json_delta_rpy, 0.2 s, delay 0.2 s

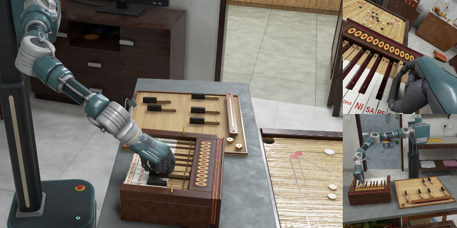R 434 -713 132, 12 17 -98, 93 -35 6, 35, tips 15 12 124, 20 80 125, 6 43 74, -10 40 66, -21 39 60. Base. Camera 310 -1855 960, 12 86 -49, 99 -12 2

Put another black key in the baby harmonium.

{"arm": {"position": {"x": -0.7, "y": -0.2, "z": -0.3}, "rotation": {"roll": -0.1, "pitch": 0.2, "yaw": 0.8}, "grip": 0.21}}
